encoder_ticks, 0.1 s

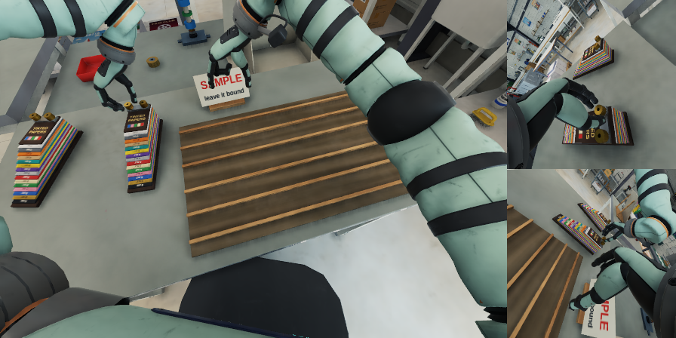R joints 98 11 -39 54 -125 103 107, 545 133 152, 0 0 -100, -16 99 0, 50, tips 13 -3 104, 12 82 105, 5 36 62. L joints 117 71 -116 81 -125 133 -70, 513 417 97, 0 -1 -100, 71 -70 0, 24, tips 13 -21 105, 19 -58 105, 5 -57 105. Torso joints 176. Base. Head 9 49. Camera 178 14 424, 48 10 -87, 15 -99 -3
3160,2172,1603,2662,631,3216,3268,50,13,-3,104,12,82,105,5,36,62,3379,2851,729,2966,624,3566,1251,24,13,-21,105,19,-58,105,5,-57,105,176,0,0,2048,2146,2602

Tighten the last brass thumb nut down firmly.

3160,2171,1603,2660,632,3216,3267,50,12,-3,104,12,81,105,5,37,62,3360,2821,725,2847,676,3655,1315,24,13,-21,105,19,-58,105,5,-57,105,176,0,0,2048,2146,2602
